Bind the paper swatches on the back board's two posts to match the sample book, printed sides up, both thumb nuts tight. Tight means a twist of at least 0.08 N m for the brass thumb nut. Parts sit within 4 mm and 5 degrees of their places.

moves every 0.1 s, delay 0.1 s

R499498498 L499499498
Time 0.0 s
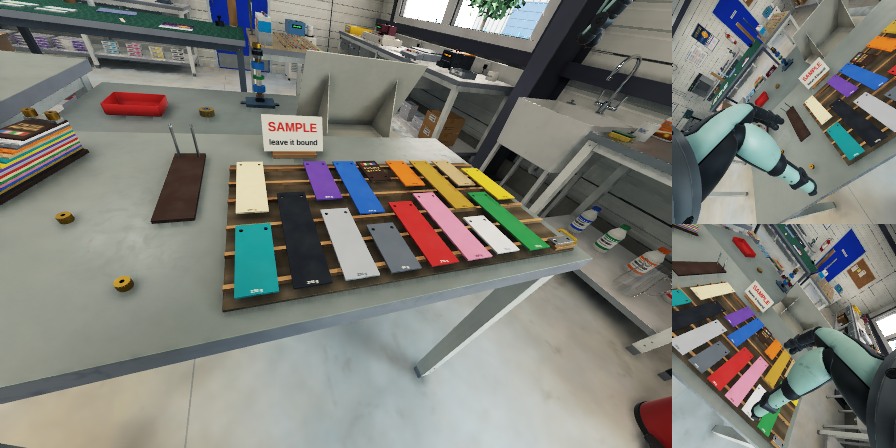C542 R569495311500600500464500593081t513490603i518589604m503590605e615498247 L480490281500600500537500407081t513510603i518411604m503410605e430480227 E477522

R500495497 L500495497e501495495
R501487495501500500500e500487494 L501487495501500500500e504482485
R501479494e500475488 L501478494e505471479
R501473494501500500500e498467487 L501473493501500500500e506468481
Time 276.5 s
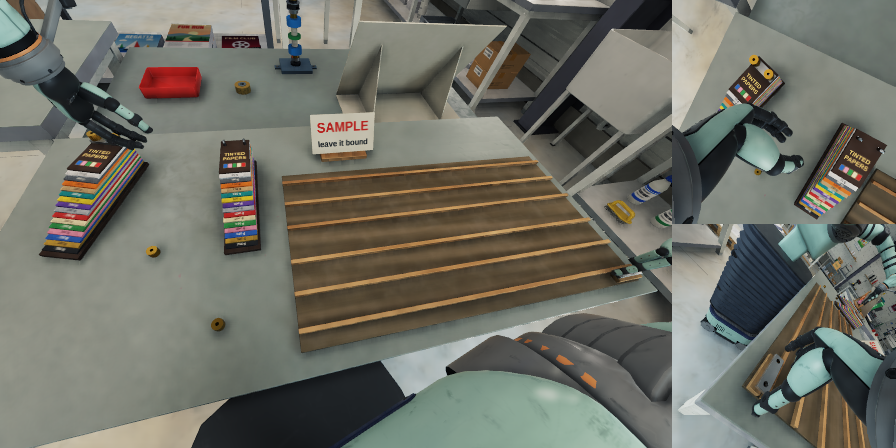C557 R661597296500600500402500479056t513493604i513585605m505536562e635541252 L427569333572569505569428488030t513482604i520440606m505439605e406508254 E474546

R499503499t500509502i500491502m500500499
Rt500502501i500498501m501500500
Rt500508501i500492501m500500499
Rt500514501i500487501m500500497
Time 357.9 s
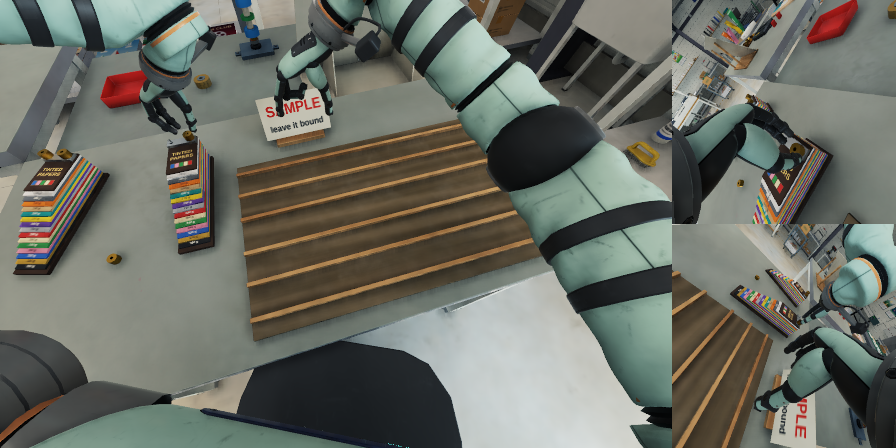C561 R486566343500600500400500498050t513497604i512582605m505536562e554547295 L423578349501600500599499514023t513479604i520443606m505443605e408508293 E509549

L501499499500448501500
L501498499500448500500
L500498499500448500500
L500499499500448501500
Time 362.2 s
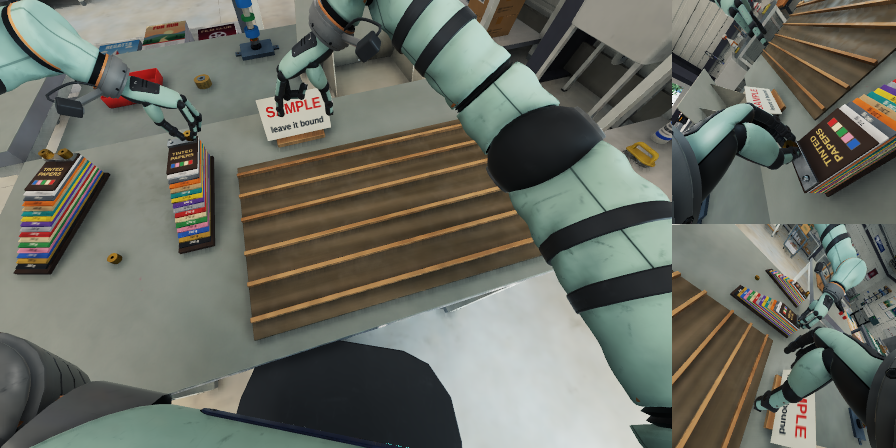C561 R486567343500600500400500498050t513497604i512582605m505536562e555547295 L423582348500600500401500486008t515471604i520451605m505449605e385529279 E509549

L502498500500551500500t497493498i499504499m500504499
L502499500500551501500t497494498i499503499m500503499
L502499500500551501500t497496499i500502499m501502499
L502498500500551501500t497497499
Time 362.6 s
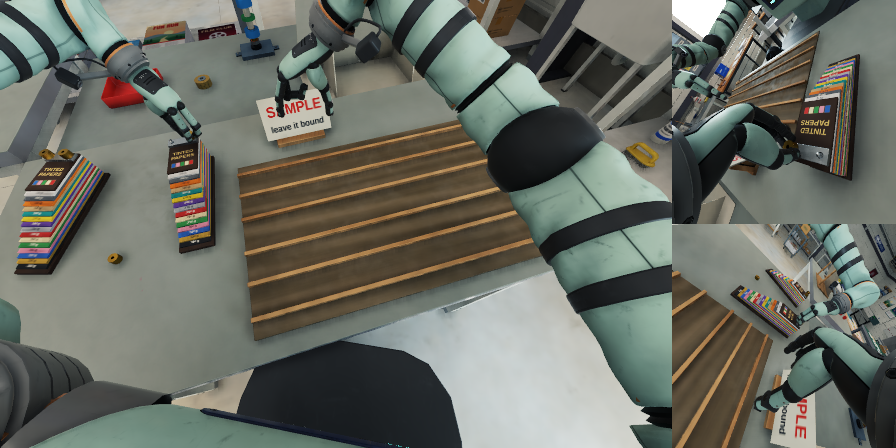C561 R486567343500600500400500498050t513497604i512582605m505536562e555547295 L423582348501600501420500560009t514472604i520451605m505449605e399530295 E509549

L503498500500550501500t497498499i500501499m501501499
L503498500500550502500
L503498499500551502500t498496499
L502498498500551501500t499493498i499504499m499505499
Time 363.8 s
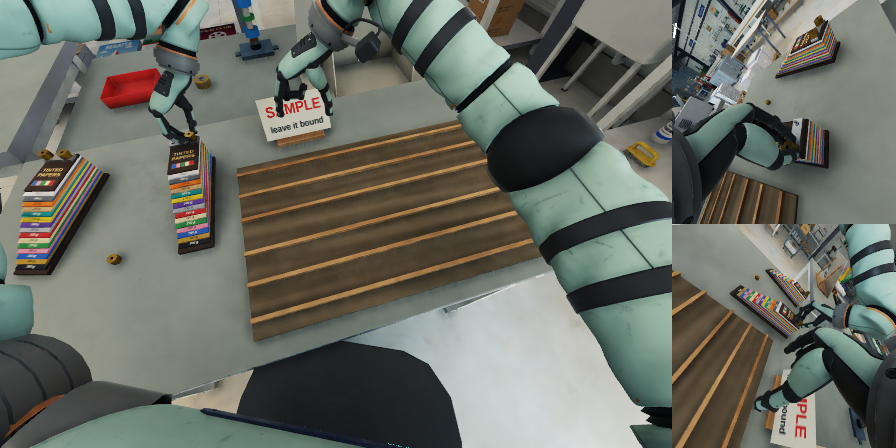C561 R486567343500600500400500498050t513497604i512582605m505536562e554547295 L423582349500600500556500583010t513473604i520452605m505449606e415517301 E509549

L501498498t500500499i499500500m500499500
Lt500501500i500499500
Lt500501500i500498500m500498500
Lt500502500i500497500m500497500
Lt500504500i500493500m500495500
Lt500504500i500493500
Lt500502500
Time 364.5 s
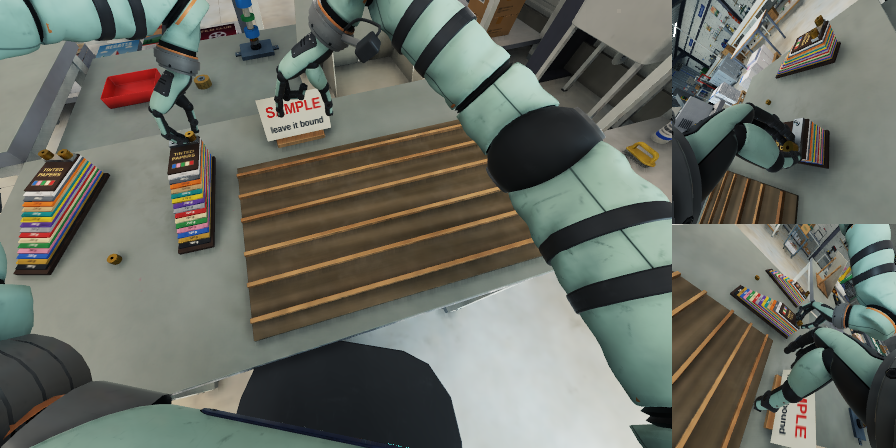C561 R486567343500600500400500498050t513497604i512582605m505536562e554547295 L423582349500600500556500583021t513478604i520446605m505443606e415517301 E509549

hold
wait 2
L501497498
L501494498500494500500
L500490498500486500500
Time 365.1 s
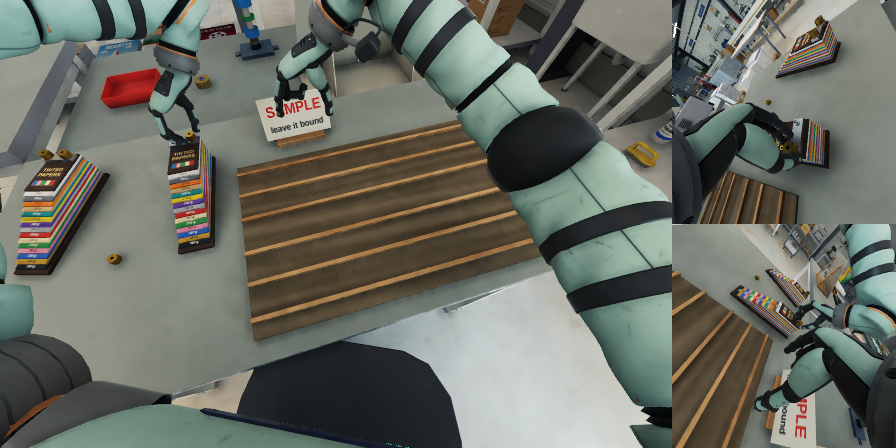C561 R486567343500600500400500498050t513497604i512582605m505536562e554547295 L423582349500600500556500583023t513478604i520443605m505442606e415517301 E509549

L500491499500475500500
L501493499500469500500
L501496498500479500500
hold
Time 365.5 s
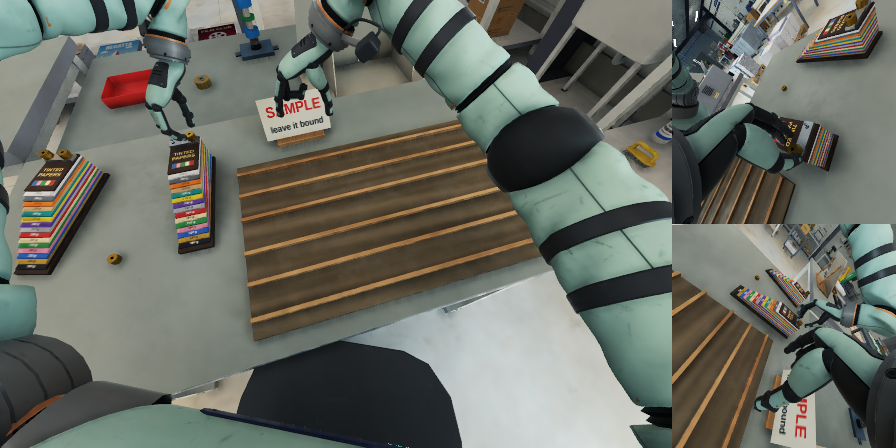C561 R486567343500600500400500498050t513497604i512582605m505536562e554547295 L423579349500600500524500597023t513478604i520443605m505442606e416519302 E509549

hold
hold
hold
L502498497t500497500i500503500m501504499
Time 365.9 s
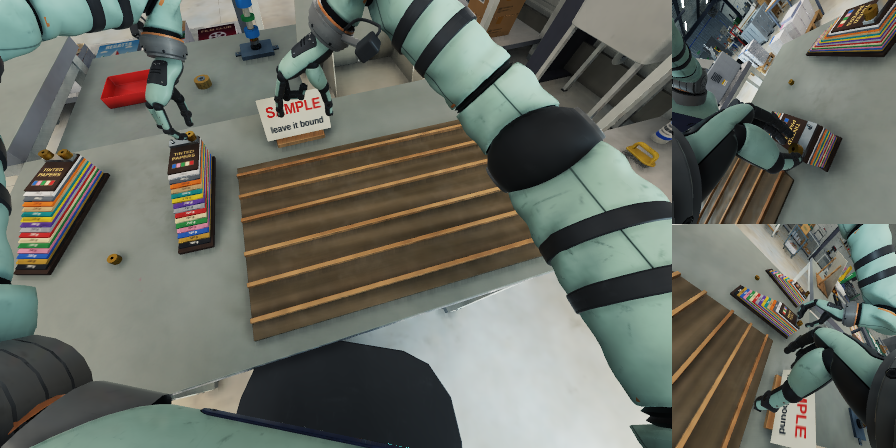C561 R486567343500600500400500498050t513497604i512582605m505536562e555547295 L423578349501600500519500598023t513478604i520443605m505442606e416519302 E509549

L504499496t500495500i500505500m501506499
L503502496
L501505497t500496500i500505500m500505500
L501506498t500496500i500504500m500504500
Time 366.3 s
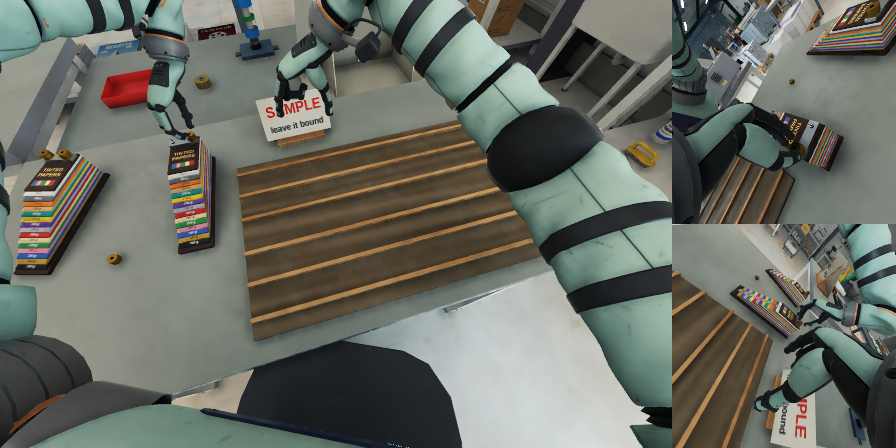C561 R486567343500600500400500498050t513497604i512582605m505536562e554547295 L424579348500600500519500598013t513474604i520448605m506448605e415520302 E509549

L501505498t500498499i500501499m500501499
L501503498t500493498i500502499m499501499
Lt501490497i499504499m499503499
Lt501489497i499505499m500504499
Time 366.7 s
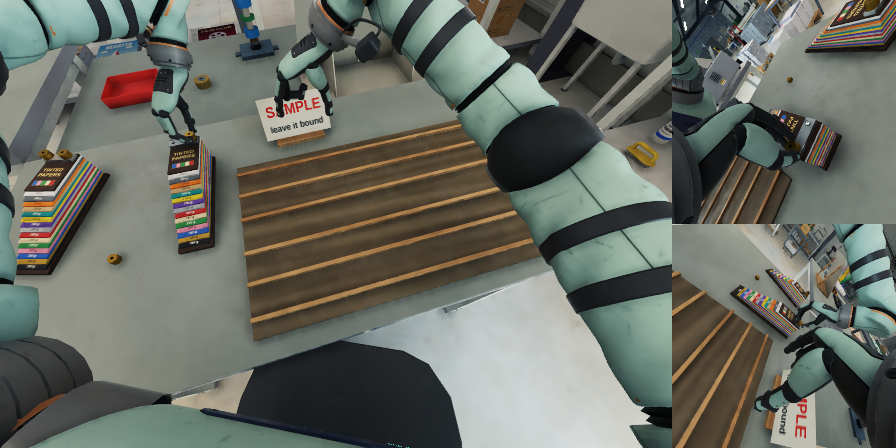C561 R486567343500600500400500498050t513497604i512582605m505536562e554547295 L424582348500600500519500598012t513474604i520449605m506450604e415521302 E509549

L501499497500501500500t501489497m500504499
L501499497500509500500t501488496i499506498
L501499497500519500500t501486496m500504498
L501499498500523500500t501485495i499506498m500504498
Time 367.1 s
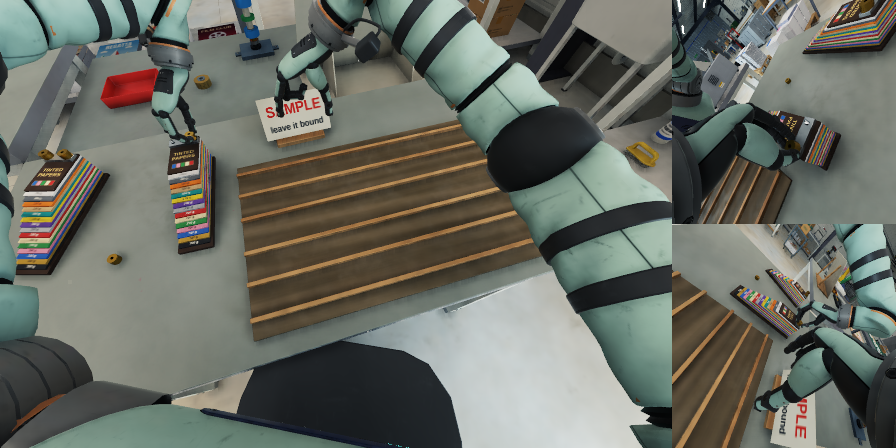C561 R486567343500600500400500498050t513497604i512582605m505536562e554547295 L424582348501600500528500596010t513473604i520450605m505451604e415520302 E509549

L501499498500521500500t501484495i499507498m500505498
L501499497500513500500
Lt501483494i498508497m500506498
Lt500482494
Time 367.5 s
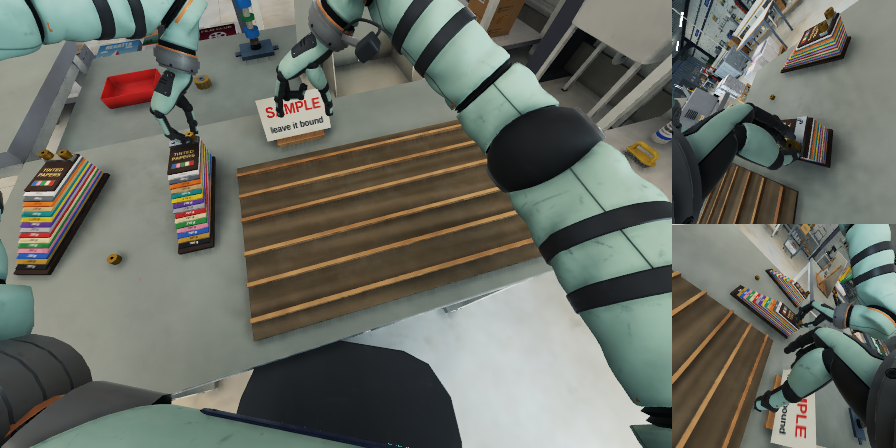C561 R486567343500600500400500498050t513497604i512582605m505536562e554547295 L424582348501600500551500586009t514473604i520450605m505451604e415518301 E509549

Lt500481493i498509497m499507497
L501499498500502500500t501480492
L501499498500508500500t501479491i498510496
L501499498501514500500t501478491i498511496m500508496
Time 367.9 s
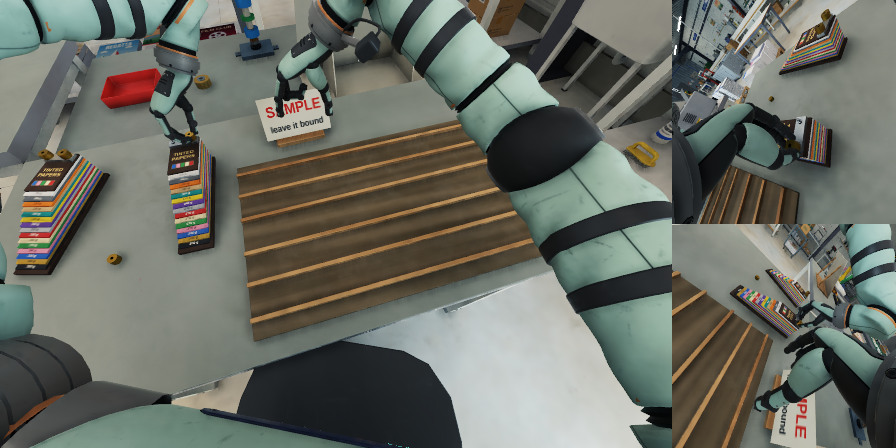C561 R486567343500600500400500498050t513497604i512582605m505536562e554547295 L424582348501600499554500584009t514472604i520450605m505451605e415517301 E509549

L501499497501516500500t501478491
L501499497500516500500t501477490i498512495m500509496
L501499498500510501500t501476490
hold
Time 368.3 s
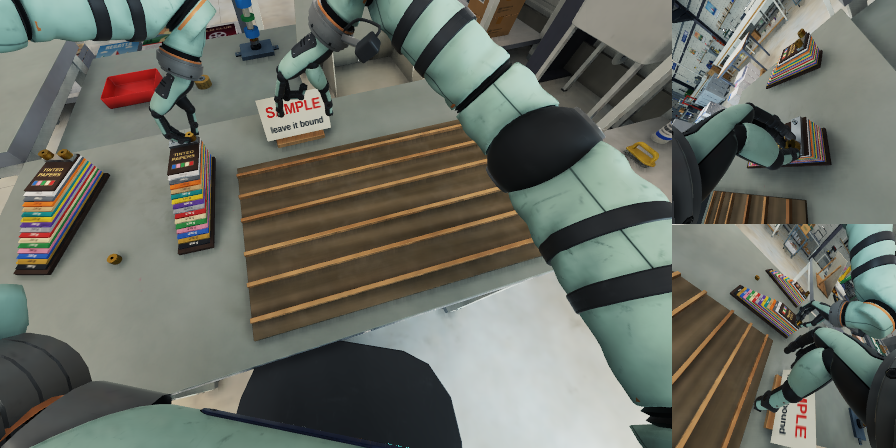C561 R486567343500600500400500498050t513497604i512582605m505536562e554547295 L424582348500600500571500570009t514472604i520451605m505451605e414515300 E509549

hold
L501499498500507500500t500478491i498511496
L501499498500515500500m500508496
L501499498500517500500t500479491i498510496
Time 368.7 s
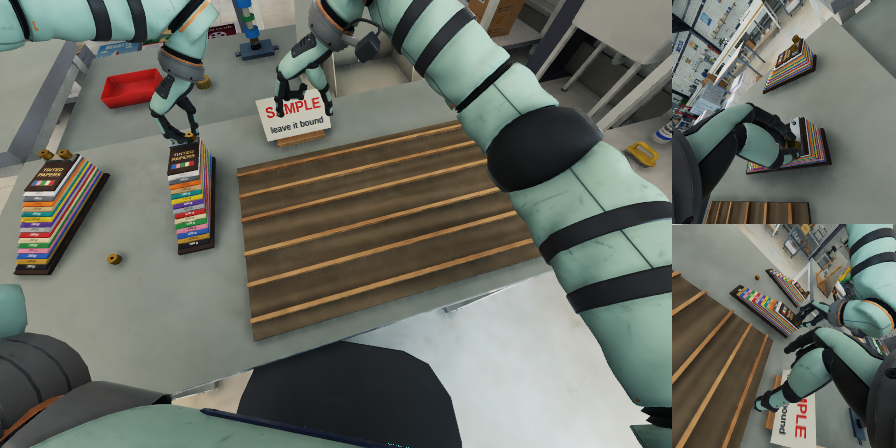C561 R486567343500600500400500498050t513497604i512582605m505536562e554547295 L424582348500600500577500564008t514472604i521451605m505451605e414514299 E509549

L501499498500516500500t500479492
L501499498500510500500t500480492m500507497
hold
hold
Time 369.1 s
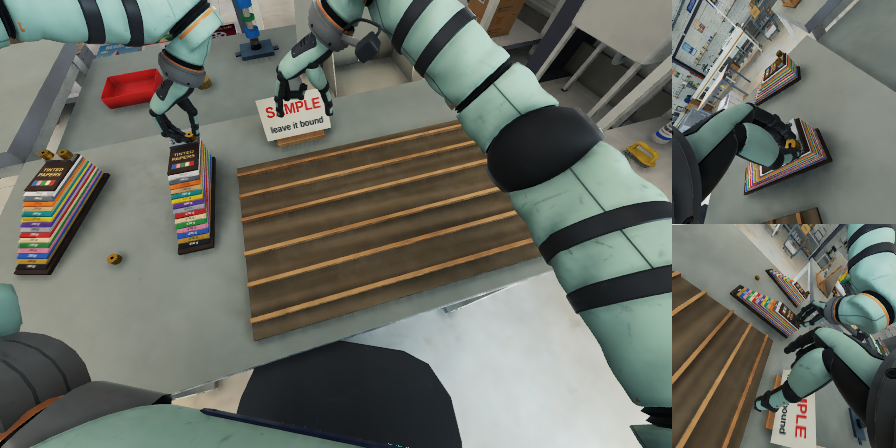C561 R486567343500600500400500498050t513497604i512582605m505536562e554547295 L424582348500600500587500549009t515472604i521450605m505451605e412513298 E509549

L501499499500508500500
L501499499500515500500
L501499498500517500500
L501499499500516500500t498479491i497512495m500508496
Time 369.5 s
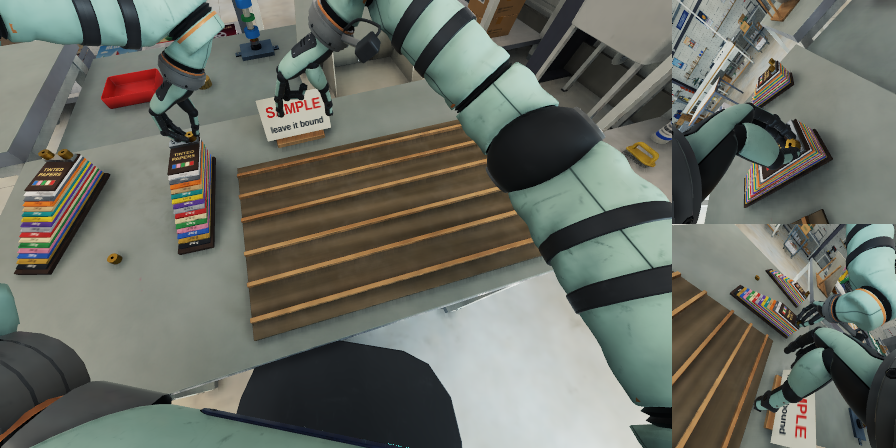C561 R486567343500600500400500498050t513497604i512582605m505536562e554547295 L424582348500600500594500533008t516471604i521449605m505451605e411511296 E509549

L501499499500510500500
hold
Lt496478491i497514495
hold
L500499499501502500500
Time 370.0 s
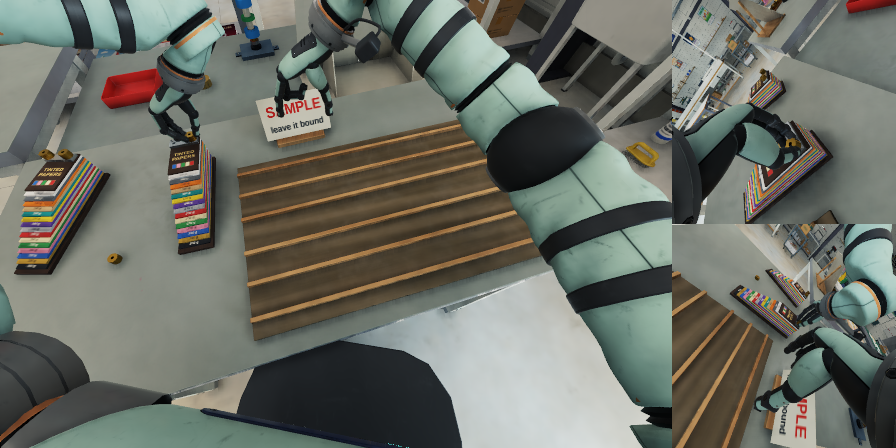C561 R486567343500600500400500498050t513497604i512582605m505536562e554547295 L424582348500600499597500525008t516471604i521449605m506451604e410511295 E509549

L500499499501508500500
L501499499500514499500
L501499499500516499500t495479492i497513495m499507497
L501499499500516500500t494480492
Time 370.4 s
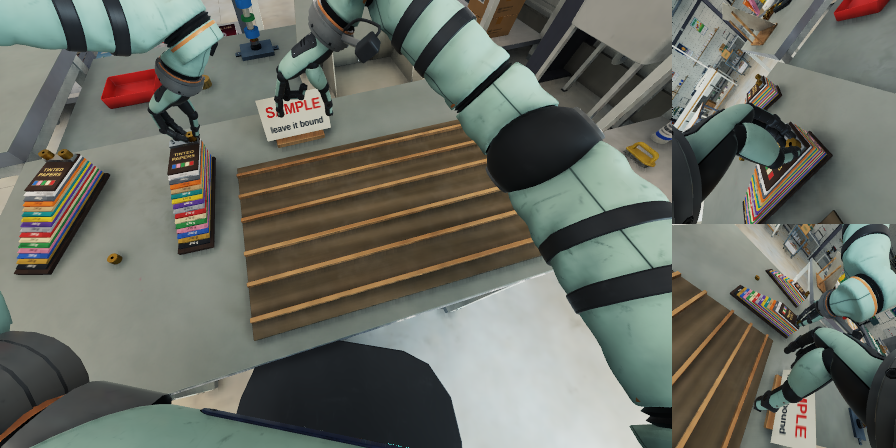C561 R486567343500600500400500498050t513497604i512582605m505536562e554547295 L424582348500600500599500511008t517471604i521449606m506451604e407510293 E509549

L501499499500510500500
L501499499500504500500t493482492i497513495
Lt493483493m501506497
Lt492483493
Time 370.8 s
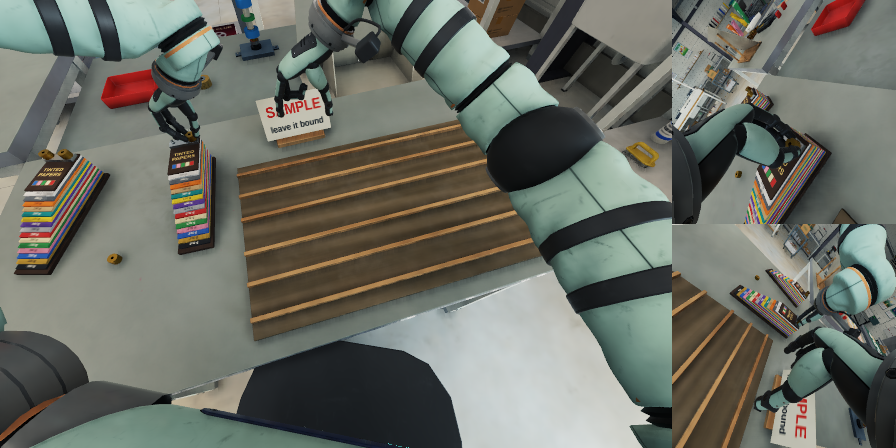C561 R486567343500600500400500498050t513497604i512582605m505536562e554547295 L424582348500600499600500499008t516471604i521449606m504452604e406510292 E509549

L501499499500501500500t492482492
L501499499500507500500
L501499499501514500500
L501499499501517500500
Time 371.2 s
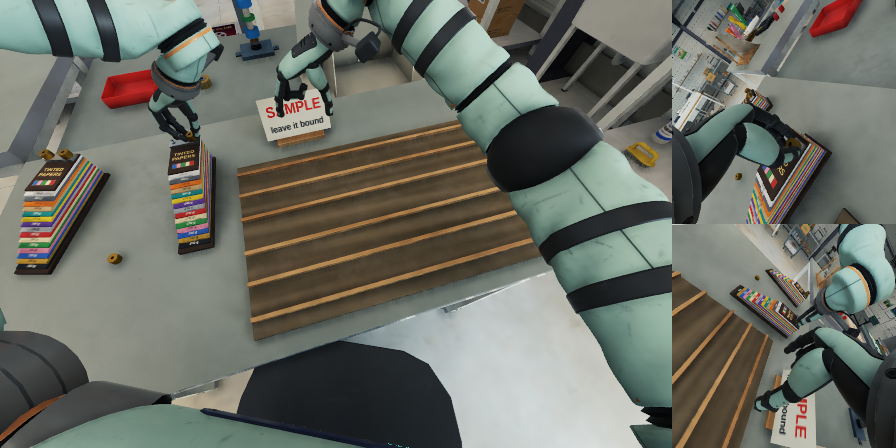C561 R486567343500600500400500498050t513497604i512582605m505536562e554547295 L424582348500600499600500494008t516471604i520449606m505452604e405509292 E509549

L501499499500516500500t497480492i497515494m500506498
L501498499500510500500t508489497i498509497m499503499
Lt509497500i500503499m499502500
Lt506509504i502492503m500498501
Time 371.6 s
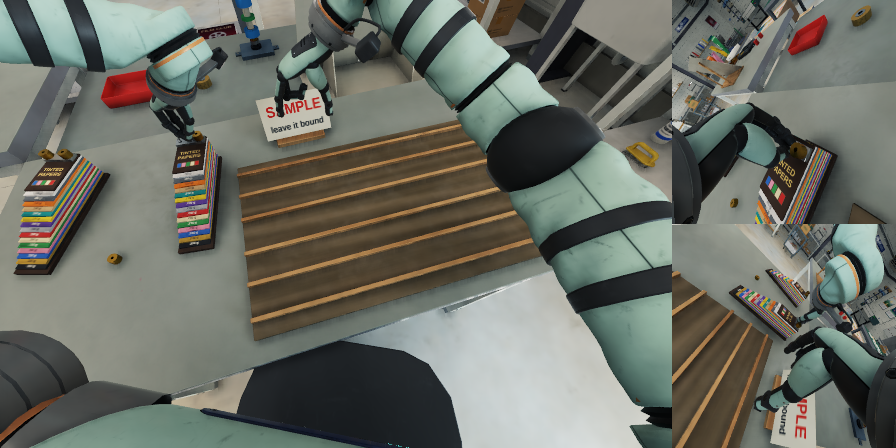C561 R486567343500600500400500498050t513497604i512582605m505536562e555547295 L424582348500600500596500473000t508461601i518459602m505453604e402509288 E509549

hold
Li501495502
Lt502507502
Lt502507502
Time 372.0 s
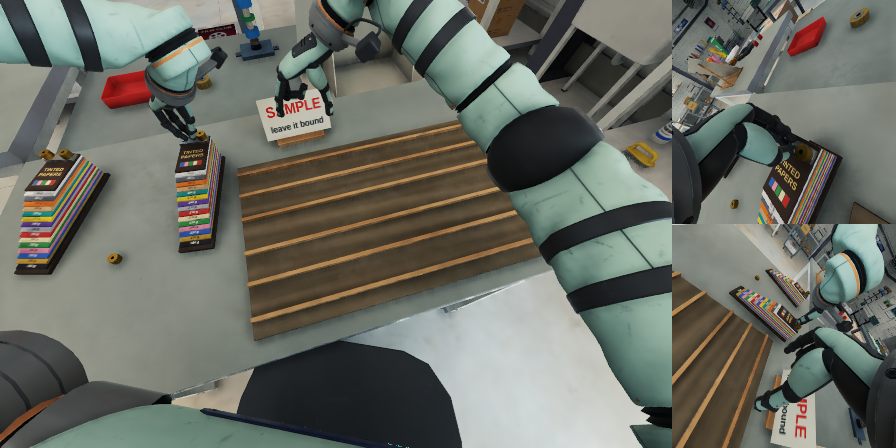C561 R486567343500600500400500498050t513497604i512582605m505536562e555547295 L424582348500600500596500473002t512466603i520451605m506451605e402509289 E509549

L501498499t502507502
L501495499t502508502
L501492499500500500500
L501490498t501504501
L501491498
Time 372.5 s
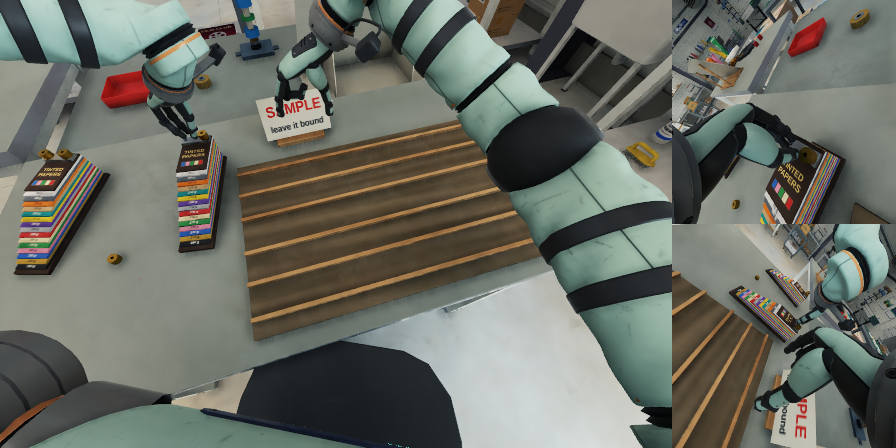C561 R486567343500600500400500498050t513497604i512582605m505536562e555547295 L424580348500600500596500473009t513473605i520451605m506451605e401508287 E509549

Lt500498500
Lt499496499
hold
hold
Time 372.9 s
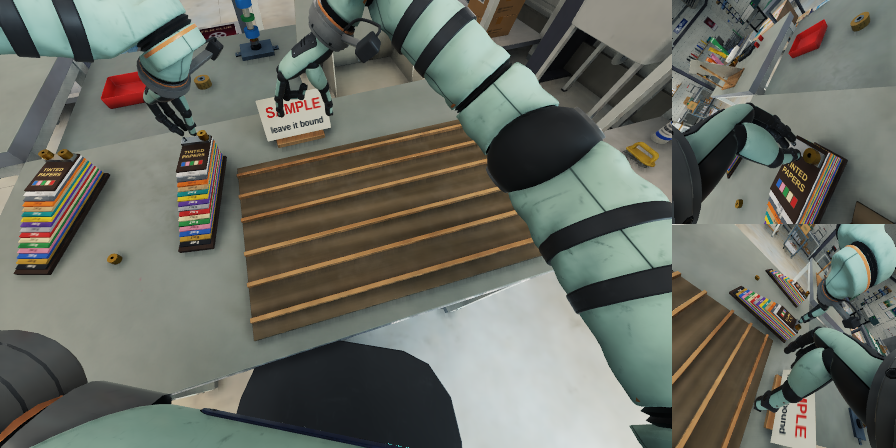C561 R486567343500600500400500498050t513497604i512582605m505536562e554547295 L424578348500600500596500473008t513472605i520451605m506451605e401508287 E509549

Lt500504500i500495500m500495500
Lt500508500i500492500m500492500
hold
hold
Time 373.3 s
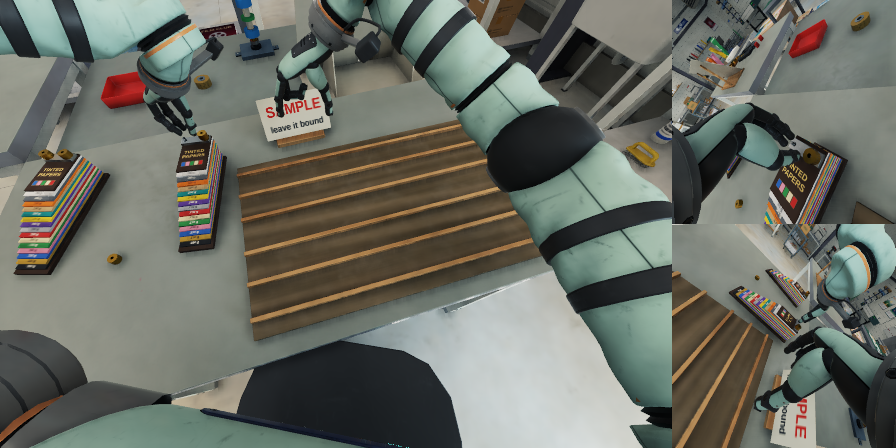C561 R486567343500600500400500498050t513497604i512582605m505536562e554547295 L424578348500600500596500473019t513477605i520445605m506445605e401508287 E509549

hold
hold
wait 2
L501498499500498500500
L501498499500492500500
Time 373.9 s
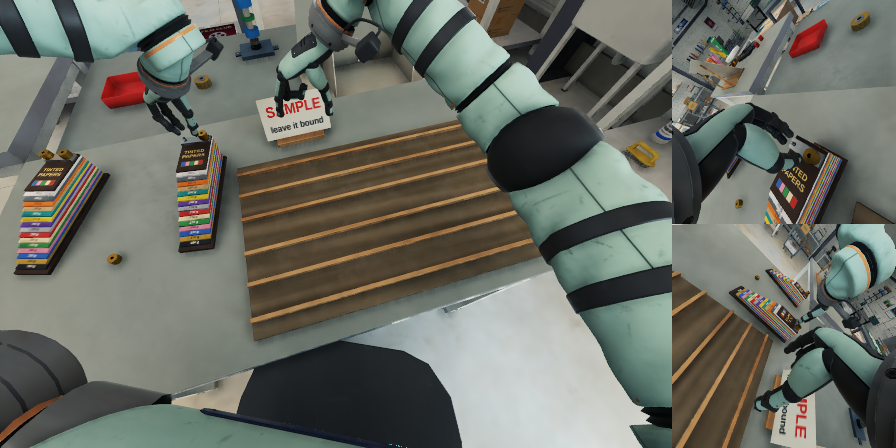C561 R486567343500600500400500498050t513497604i512582605m505536562e554547295 L424578348500600500597500474022t513478604i520443605m506443605e402508288 E509549

L501497499500482500500
L501496499500470500500
L501495499500462500500
L501496499500459501500
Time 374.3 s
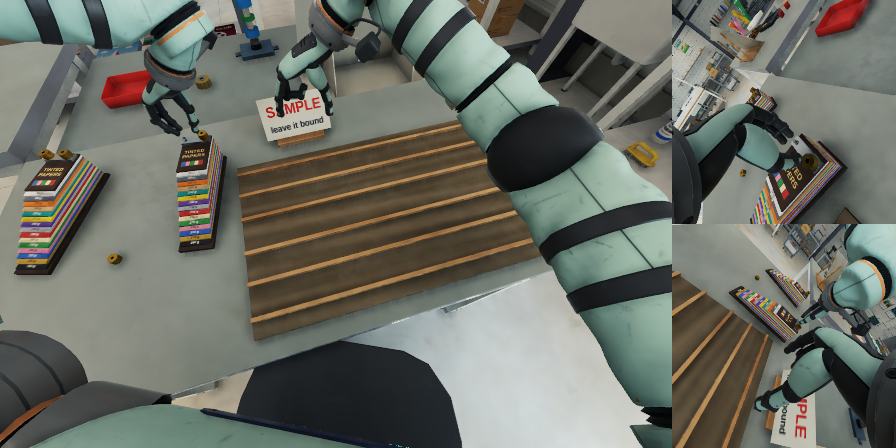C561 R486567343500600500400500498050t513497604i512582605m505536562e554547295 L424578348501600500600499508022t513478604i520443605m506443605e406508291 E509549

L501498499500466501500
L501498499500482500500
L500498498
hold
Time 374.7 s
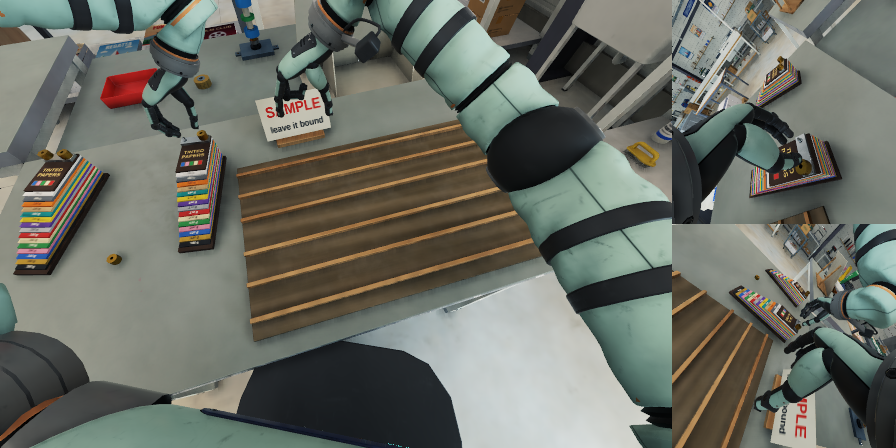C561 R486567343500600500400500498050t513497604i512582605m505536562e554547295 L424577348501600500588500547022t513478604i520443605m506443605e412510296 E509549

hold
L512498501t500495500i500504500m500504500
L522499504i500505500m500505500
L516502502t500495500i500505500
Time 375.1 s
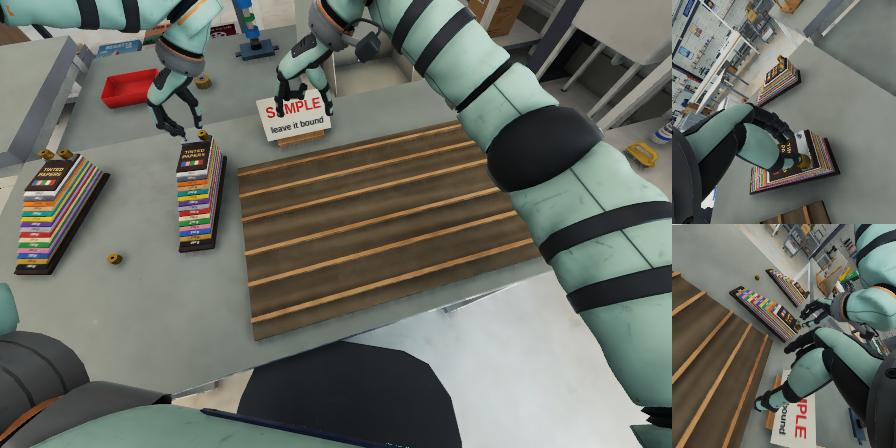C561 R486567343500600500400500498050t513497604i512582605m505536562e555547295 L427577349501600500589500547019t513476605i520445605m506445605e414510297 E509549

L506506499t500495500i500505500m500505500
L500508498t500497499i500502499m500501499
L499507498t501484494i499508497m499508497
L500504499t501495499i499502500m500502500
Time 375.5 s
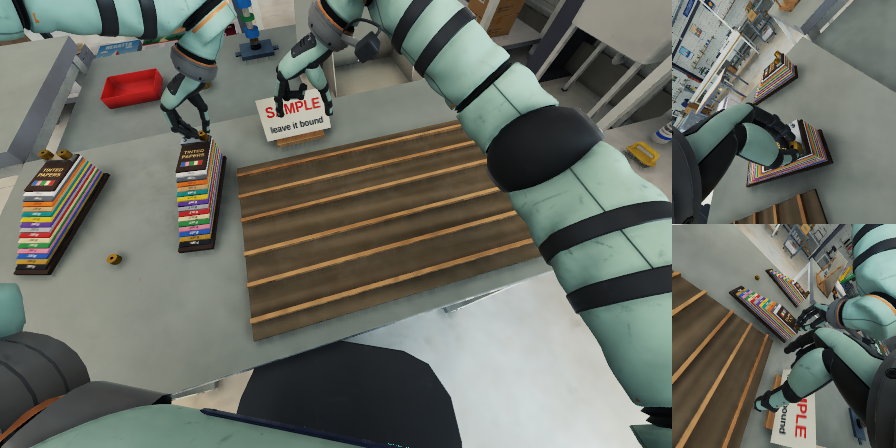C561 R486567343500600500400500498050t513497604i512582605m505536562e554547295 L430580349501600500589500547010t513472604i520450605m506450604e416512299 E509549

Lt501493498i499502500m500502500
L500504499t501495499
Li499504499
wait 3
L500503499500507500500
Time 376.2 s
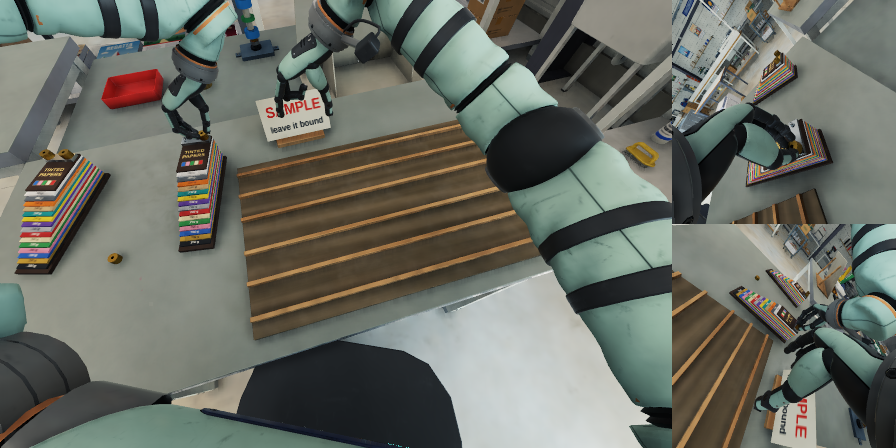C561 R486567344500600500400500498050t513497604i512582605m505536562e554547295 L430581349501600500589499547009t512471604i520450605m506450605e416512300 E509549

L500503499500515500500
L500503499499517500500
L500503499499516500500
L500503499500510500500
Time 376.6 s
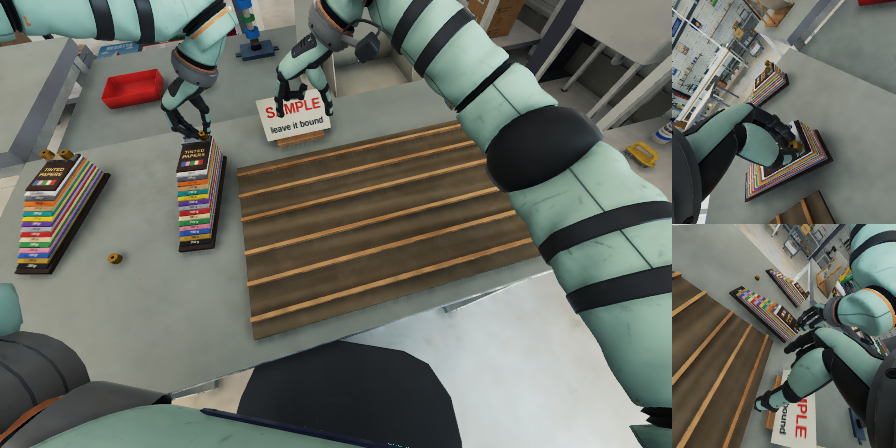C561 R486567344500600500400500498050t513497604i512582605m505536562e554547295 L430581349501600500595500531009t513472604i520449606m505450605e414511298 E509549

Lt499492498
Li499506498
Lt498490497m500503499
L500503499500502500500t498490497i499507498
L500503499500508500500t498489497m500504499
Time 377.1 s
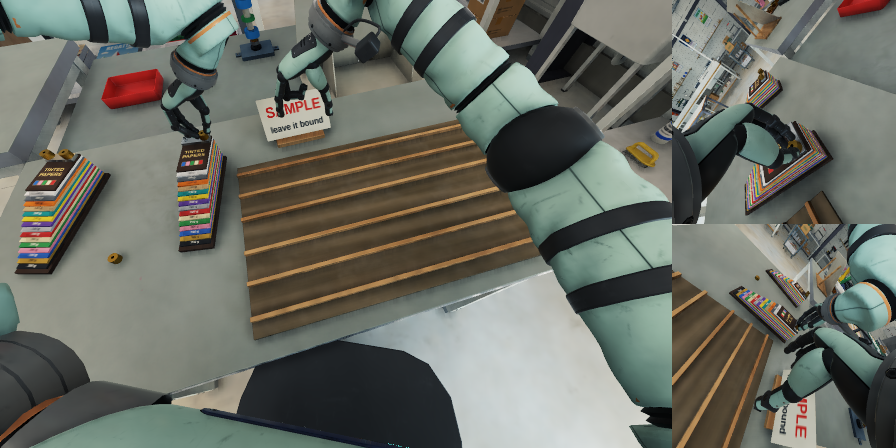C561 R486567344500600500400500498050t513497604i512582605m505536562e554547295 L430581349501600500598499522009t514471604i520449606m505450605e413510297 E509549

L500503499500514501500t498488496i499508497
L500503499500516501500
L499503499499516500500
L499503500499511500500t496492498i498507498
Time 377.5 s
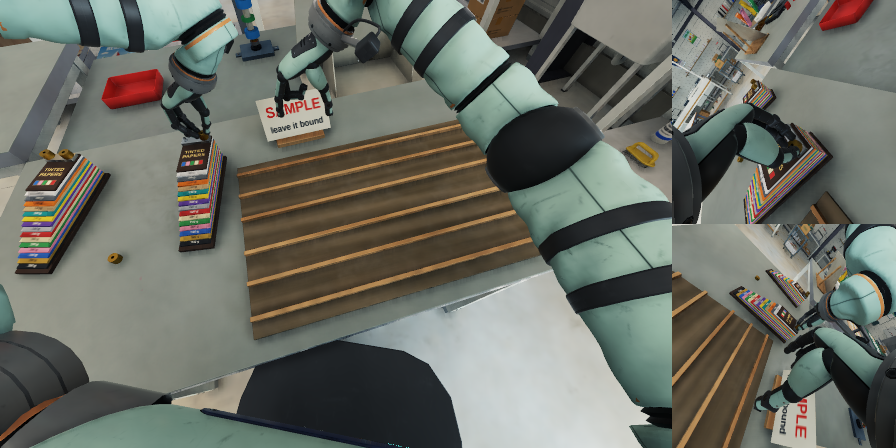C561 R486567344500600500400500498050t513497604i512582605m505536562e554547295 L430581349500600500600500502006t515468603i521449605m505451605e410509295 E509549

L500504500t499495498i498506498
Lt499493498i498507498m500504498
Lt499493497
Lt499491497i499508497m500505497
L499501500t500490496i499509497
L499497500t500489496m500506497
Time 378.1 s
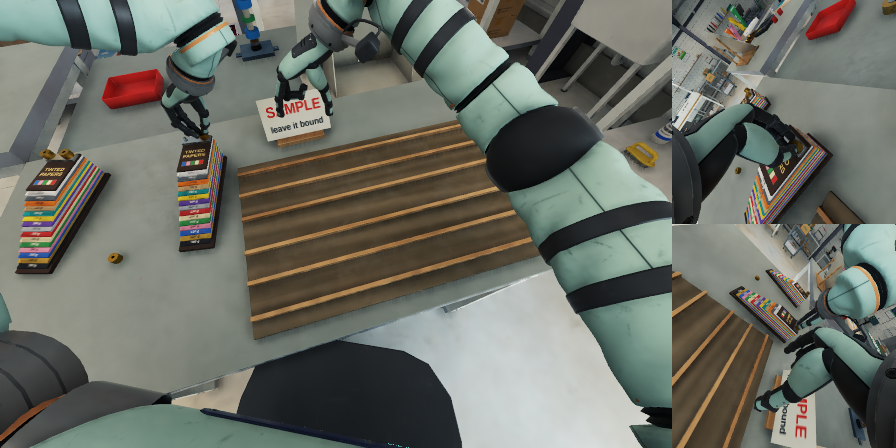C561 R486567344500600500400500498050t513497604i512582605m505536562e554547296 L430580349500600500600500496004t515467603i520449605m505451605e410509295 E509549

L500494500500500500500t500488495i498509497m500506497
L500492499t500487495m500506497
L501492498t501486494i498507497m500507496
Lt501486494
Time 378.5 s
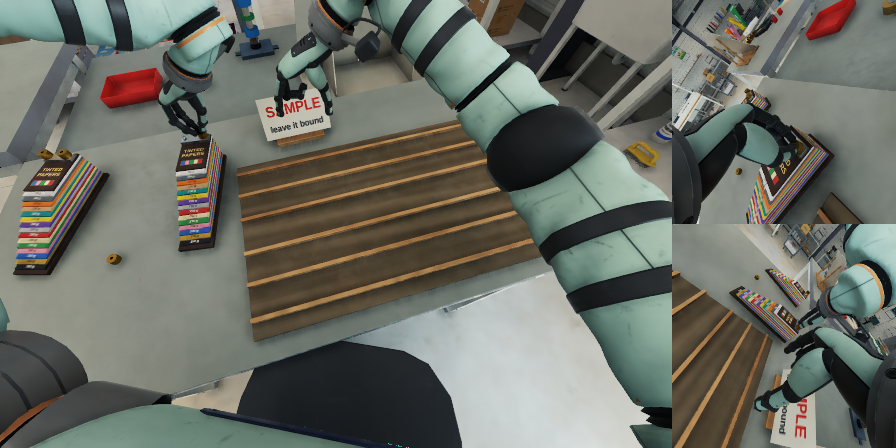C561 R486567343500600500400500498050t513497604i512582605m505536562e555546294 L430579349500600499600500496002t514467603i520452605m505452605e410507293 E509549

Lt501487495m500506497
Lt500488495i499507498
Lt500489496i499506498
Lt500493497i499504499m500504498
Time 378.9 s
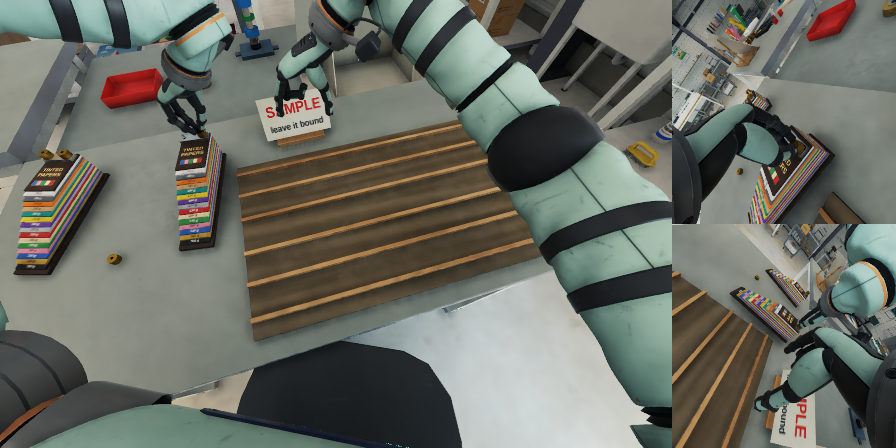C561 R486567343500600500400500498050t513497604i512582605m505536562e555547295 L430578349500600500600500496002t514466603i520452605m505452605e410507293 E509549

Lt499502500i499498500m500498500
Lt499510501i500493500m501492500
Lt499513502i500491501m501491501
hold
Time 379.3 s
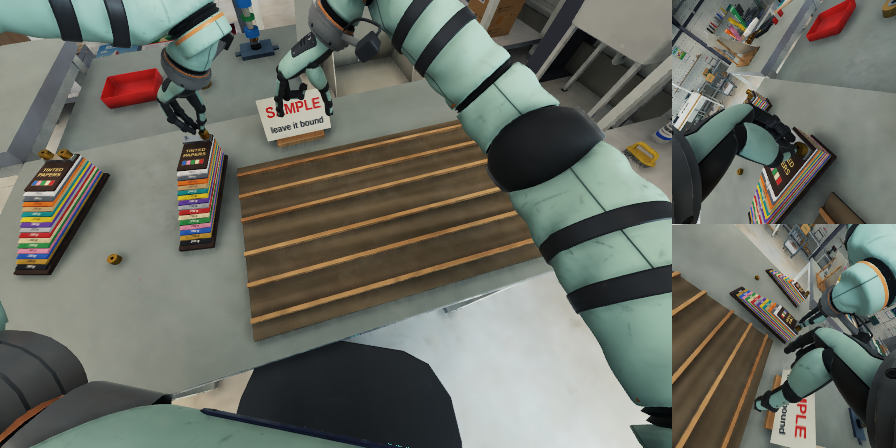C561 R486567343500600500400500498050t513497604i512582605m505536562e554547295 L430578349500600500600500496011t513471603i520448605m505447605e410507293 E509549

Li500497500
hold
hold
hold
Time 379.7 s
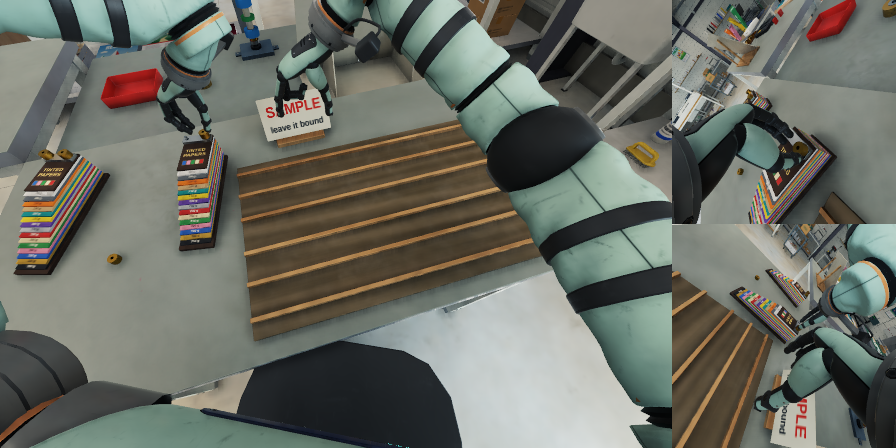C561 R486567343500600500400500498050t513497604i512582605m505536562e554547295 L430578349500600500600500496023t513479605i520443605m506443605e410507293 E509549

hold
L501498498500495500500
L500498499500488500500
L500497499500474500500
L501496499500459500500
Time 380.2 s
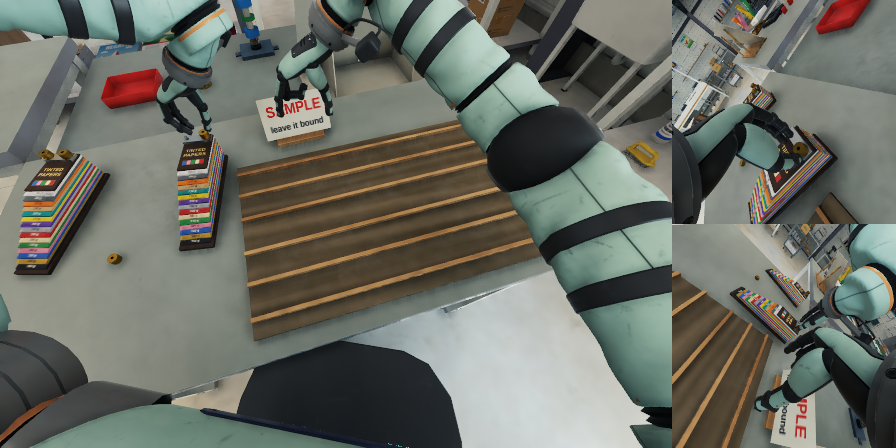C561 R486567343500600500400500498050t513497604i512582605m505536562e554547295 L430578349501600500598499518023t513479605i520443605m506443605e413508296 E509549

L501496500500466501500
L501497499500486501500
hold
hold
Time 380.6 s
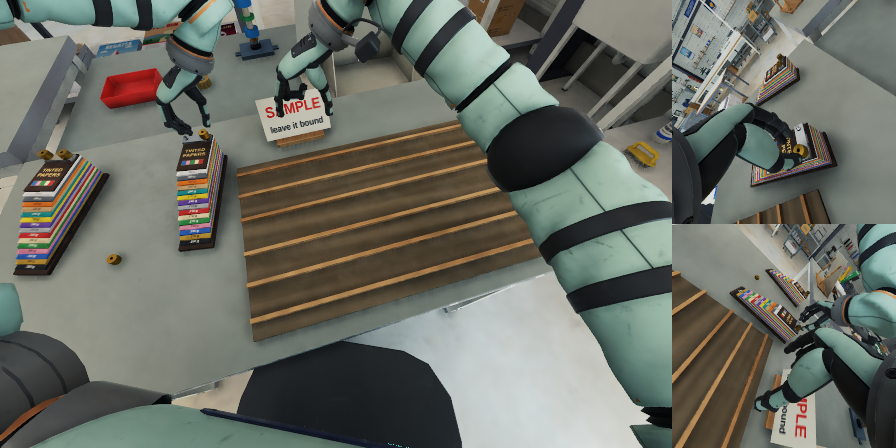C561 R486567343500600500400500498050t513497604i512582605m505536562e554547294 L430577349500600499588500547023t513479605i520443605m506443605e417510298 E509549

L502502500t500498500m500501500
L503507501t500494500i500504500m500505500
L502509500
L501508499t500494500i500504500m500505500
